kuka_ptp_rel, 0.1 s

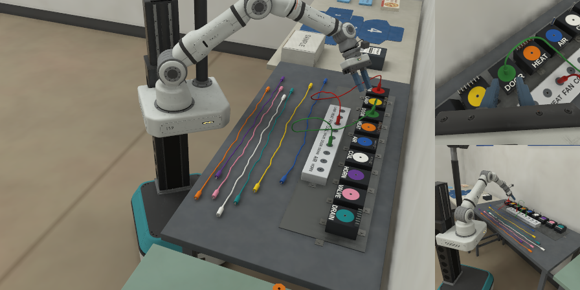R joints -81 48 69 -49 54 91, 313 702 145, 65 19 -74, 28 -96 0, 29. Torso joints 479. Base. Camera 1651 -252 994, -78 21 -59, 26 96 0

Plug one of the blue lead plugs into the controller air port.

PTP_REL {A1 -0.60, A2 -3.26, A3 3.12, A4 2.70, A5 0.30, A6 -1.75}
